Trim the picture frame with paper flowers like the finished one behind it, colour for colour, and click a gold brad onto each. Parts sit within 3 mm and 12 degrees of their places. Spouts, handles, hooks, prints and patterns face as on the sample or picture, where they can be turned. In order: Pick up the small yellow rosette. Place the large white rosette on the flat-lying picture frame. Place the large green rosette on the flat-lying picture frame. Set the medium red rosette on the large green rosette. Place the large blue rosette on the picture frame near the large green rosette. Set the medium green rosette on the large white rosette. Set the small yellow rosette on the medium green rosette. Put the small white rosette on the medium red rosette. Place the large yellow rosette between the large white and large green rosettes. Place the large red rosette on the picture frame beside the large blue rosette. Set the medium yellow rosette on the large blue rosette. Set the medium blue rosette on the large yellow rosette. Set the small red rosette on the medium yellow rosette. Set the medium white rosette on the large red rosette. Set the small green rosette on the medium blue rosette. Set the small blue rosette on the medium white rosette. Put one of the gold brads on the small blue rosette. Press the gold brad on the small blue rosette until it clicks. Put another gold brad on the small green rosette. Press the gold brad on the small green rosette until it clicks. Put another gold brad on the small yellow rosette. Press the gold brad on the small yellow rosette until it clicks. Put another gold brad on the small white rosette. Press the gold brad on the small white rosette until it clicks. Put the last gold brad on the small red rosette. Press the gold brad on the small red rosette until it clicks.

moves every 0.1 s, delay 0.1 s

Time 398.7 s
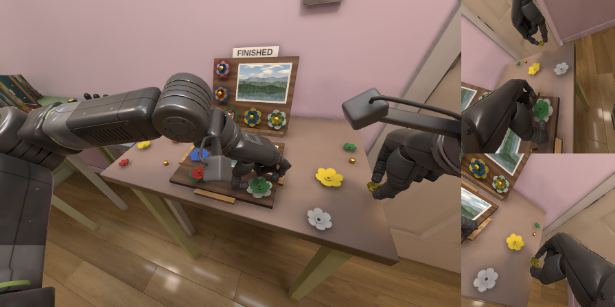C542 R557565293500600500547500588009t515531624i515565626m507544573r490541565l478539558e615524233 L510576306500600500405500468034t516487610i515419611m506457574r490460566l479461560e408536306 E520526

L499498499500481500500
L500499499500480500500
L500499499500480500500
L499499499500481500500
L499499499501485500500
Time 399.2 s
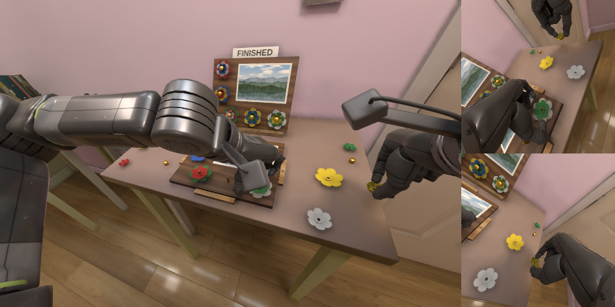C542 R557565293500600500547500588009t515531624i515565626m507544573r490541565l478539558e615524234 L509576307500600500422500438034t516487610i515419611m506457574r490460566l479461560e412531306 E520526

L500499499501492500500
hold
hold
L499504499
L499509498499501500500
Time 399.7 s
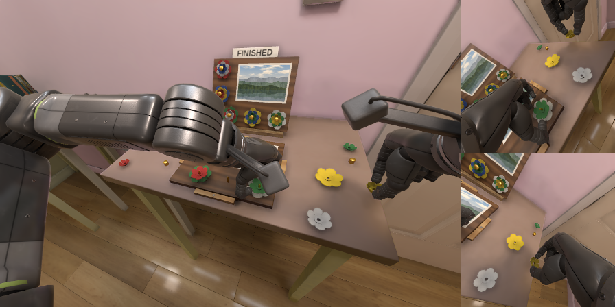C542 R557565293500600500547500588009t515531624i515565626m507544573r490541565l478539558e615524234 L509577307500600501426501433034t516487610i515419611m506457574r490460566l479461560e413531306 E520526

L499510498
L499506498t500497497i500503497
L500503499t500498500i500502500
L500501499t500498500i500502500m500500498r500500498l500500498
Lt500499499i500499500m500499500r500500501l500501500
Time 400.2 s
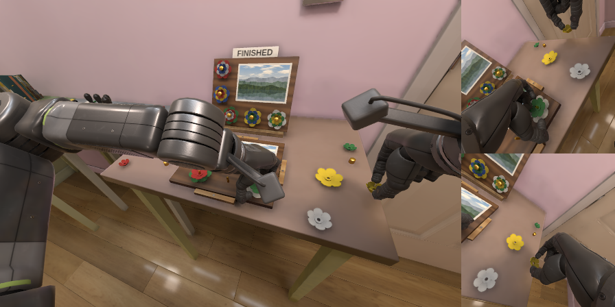C542 R557565293500600500547500588009t515531624i515565626m507544573r490541565l478539558e615524233 L509580306500600500426500433031t516485609i515421610m506457574r490460565l479461559e413533307 E520526

Lt500498499i500501499m500500499r500500499l500500499
L500499499501498500500m500500498r500500499l500500499
L500499499501496500500m500500497r500500497e504495500
L500499499500494500500r500499498l500499498e505494500
L500499500500493500500m500500498r500499498
